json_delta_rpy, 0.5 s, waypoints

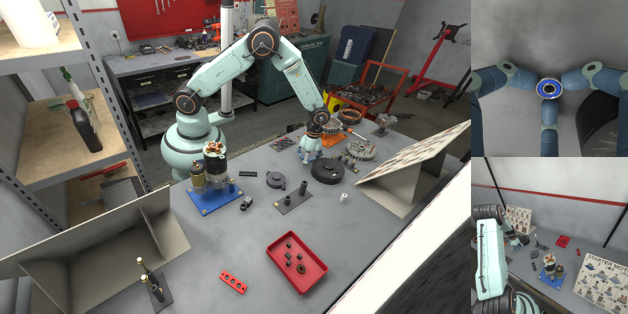R 361 376 0, 0 0 -100, 100 2 0, 26, tips 0 -21 133, 18 11 132, -18 11 132. Base. Camera 802 -302 658, -64 41 -65, 55 84 -1

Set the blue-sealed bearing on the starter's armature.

{"arm": {"grip": 0.05, "thumb": {"thumb_x": 0.0, "thumb_y": 3.4, "thumb_z": -2.0}, "index": {"index_x": -5.8, "index_y": -3.2, "index_z": -2.3}, "middle": {"middle_x": 6.1, "middle_y": -3.8, "middle_z": -2.4}}}
